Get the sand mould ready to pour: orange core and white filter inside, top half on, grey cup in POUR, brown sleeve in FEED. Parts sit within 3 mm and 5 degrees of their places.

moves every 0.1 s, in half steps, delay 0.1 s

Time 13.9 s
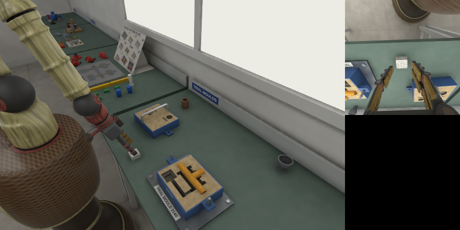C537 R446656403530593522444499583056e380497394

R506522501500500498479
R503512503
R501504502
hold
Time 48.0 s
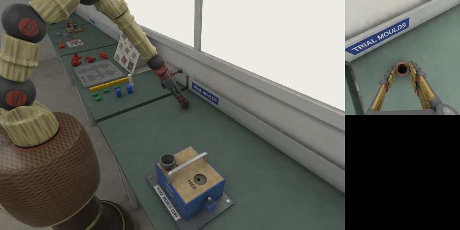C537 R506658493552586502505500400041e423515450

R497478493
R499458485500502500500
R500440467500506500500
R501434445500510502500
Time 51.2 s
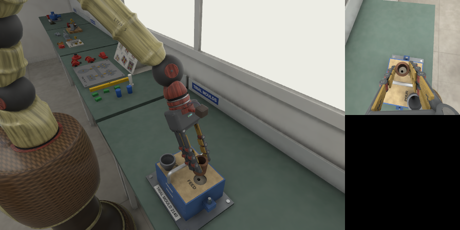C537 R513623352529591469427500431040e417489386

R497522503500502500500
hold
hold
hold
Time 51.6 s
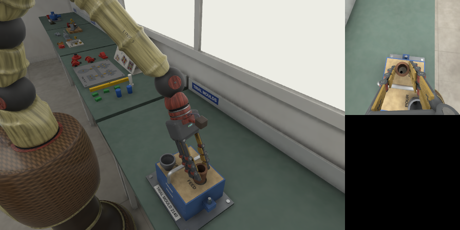C537 R513629352528591468426499433040e421492386

R498498500
R501500504500498500500
R504502507
R503504505
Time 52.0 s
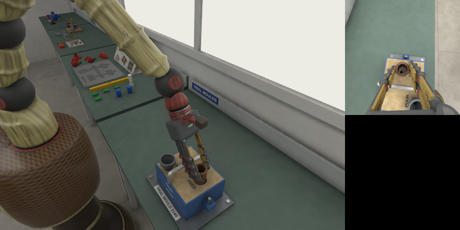C537 R513630352528591469426499433040e421492386

R498506500
R496506499
R496506499
R497504497
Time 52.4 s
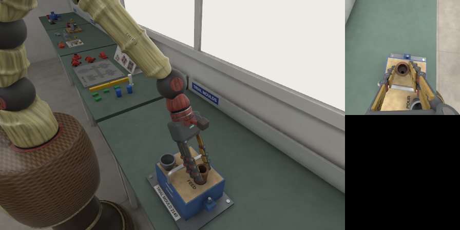C537 R514632353528591469426499432040e422493386

R499502498499500498500
R496500499495500495500
R493502503492500492500
R493504504492500492500e502506509
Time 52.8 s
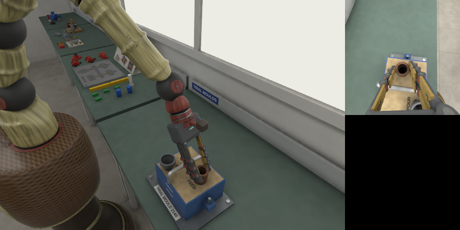C537 R514633353530590467426500432040e423494386

R495504505494500492500
R495504503495500495500
R495502503
R496500501
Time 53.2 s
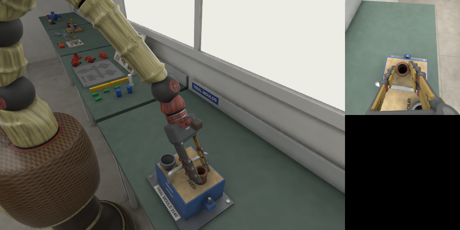C537 R513634354534586462426500432040e422495388

R496500501500500500500
hold
hold
R496498499
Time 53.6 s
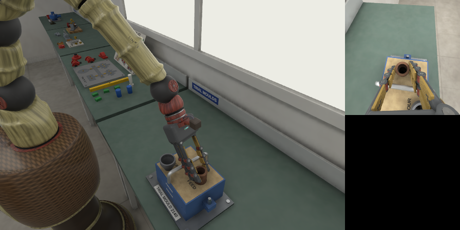C537 R513634354535585461426500432040e422495388

R497498497500500500510
hold
hold
R496496499
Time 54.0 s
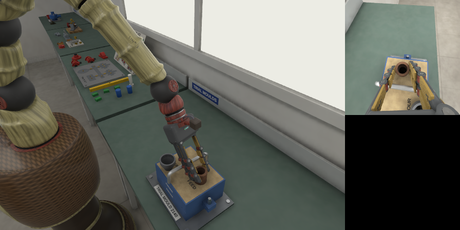C537 R513634354535585461426500432040e422495388

hold
hold
hold
R493484504
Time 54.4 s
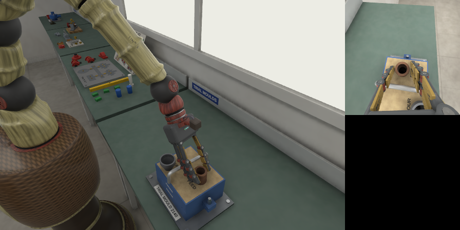C537 R513634354535585461426500432051e422495388

R487472511
R481452520
R473438527
R470416532
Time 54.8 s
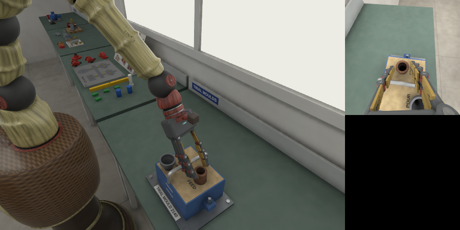C537 R511629356535585461426500432051e418492390

R468400533500500500522
R468390532
R471390528
R476400523
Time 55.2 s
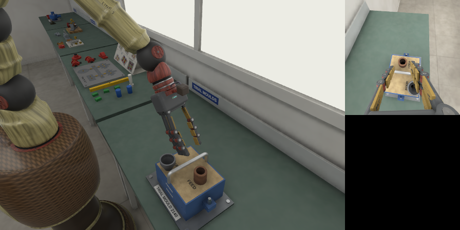C537 R505610363536585461426500432051e402481394

R484414517
R489438510
R495462505
R498482501
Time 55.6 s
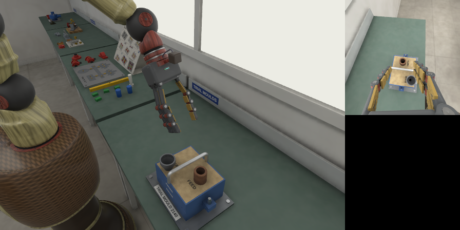C537 R501592367535585462426500432073e390476396

R498492500
R496496499
hold
hold
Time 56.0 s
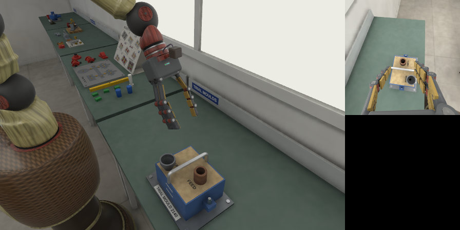C537 R501590367535586462426500432073e389476396

hold
hold
hold
R496496501
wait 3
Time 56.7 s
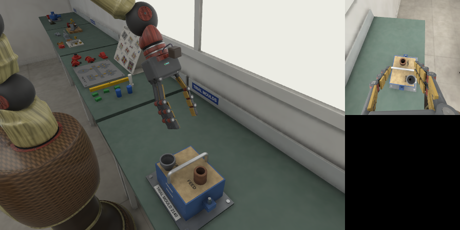C537 R501590367535585462426500432073e388475396

hold
hold
hold
hold
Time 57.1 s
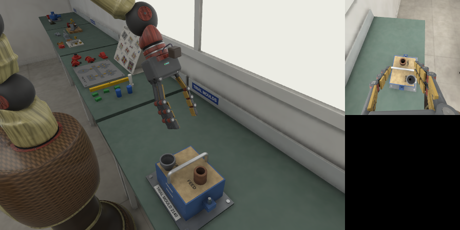C537 R501590367535585462426500432073e388475396

hold
hold
hold
hold
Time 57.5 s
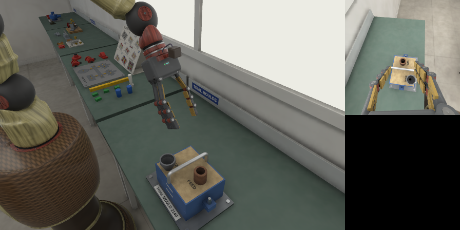C537 R501590367535585462426500432073e388475396

done
